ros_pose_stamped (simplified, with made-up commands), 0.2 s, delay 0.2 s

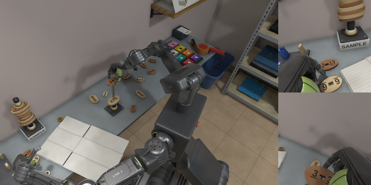R 442 -61 269, 9 36 -93, 97 -25 -1, 29, tips 17 17 125, 15 76 125, 6 45 63, -10 43 56, -22 42 51. L 600 470 47, 3 -37 -93, -100 -6 -1, 33, tips 15 -13 124, 15 -80 126, 7 -43 74, -10 -40 66, -21 -39 59. Base. Camera -46 650 1123, 27 -61 -74, -88 -47 6
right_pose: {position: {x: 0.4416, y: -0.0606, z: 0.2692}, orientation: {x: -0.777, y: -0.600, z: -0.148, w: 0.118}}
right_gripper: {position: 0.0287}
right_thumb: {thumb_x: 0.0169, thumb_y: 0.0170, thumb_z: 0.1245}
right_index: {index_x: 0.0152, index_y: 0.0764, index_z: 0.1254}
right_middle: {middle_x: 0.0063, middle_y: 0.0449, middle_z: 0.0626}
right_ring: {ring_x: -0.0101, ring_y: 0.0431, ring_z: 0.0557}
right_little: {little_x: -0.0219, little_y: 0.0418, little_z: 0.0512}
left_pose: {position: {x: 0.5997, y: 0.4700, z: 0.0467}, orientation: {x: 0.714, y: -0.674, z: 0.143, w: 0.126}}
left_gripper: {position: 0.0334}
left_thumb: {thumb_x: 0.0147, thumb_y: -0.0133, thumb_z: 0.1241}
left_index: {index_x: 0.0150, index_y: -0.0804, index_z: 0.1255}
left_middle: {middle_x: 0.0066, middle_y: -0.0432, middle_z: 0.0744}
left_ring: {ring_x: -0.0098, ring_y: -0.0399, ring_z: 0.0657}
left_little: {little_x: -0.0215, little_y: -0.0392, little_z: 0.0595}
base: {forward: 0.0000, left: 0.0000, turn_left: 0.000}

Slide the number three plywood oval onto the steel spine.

right_pose: {position: {x: 0.4415, y: -0.0605, z: 0.2600}, orientation: {x: -0.777, y: -0.600, z: -0.148, w: 0.118}}
right_gripper: {position: 0.0137}
right_thumb: {thumb_x: 0.0176, thumb_y: 0.0280, thumb_z: 0.1232}
right_index: {index_x: 0.0163, index_y: 0.0653, index_z: 0.1240}
right_middle: {middle_x: 0.0063, middle_y: 0.0444, middle_z: 0.0629}
right_ring: {ring_x: -0.0104, ring_y: 0.0426, ring_z: 0.0558}
right_little: {little_x: -0.0212, little_y: 0.0409, little_z: 0.0519}
left_pose: {position: {x: 0.5998, y: 0.4701, z: 0.0466}, orientation: {x: 0.714, y: -0.674, z: 0.143, w: 0.126}}
left_thumb: {thumb_x: 0.0148, thumb_y: -0.0127, thumb_z: 0.1241}
left_index: {index_x: 0.0150, index_y: -0.0803, index_z: 0.1256}
left_middle: {middle_x: 0.0066, middle_y: -0.0432, middle_z: 0.0745}
left_ring: {ring_x: -0.0099, ring_y: -0.0399, ring_z: 0.0657}
left_little: {little_x: -0.0213, little_y: -0.0392, little_z: 0.0596}
base: {forward: 0.0000, left: 0.0001, turn_left: 0.000}
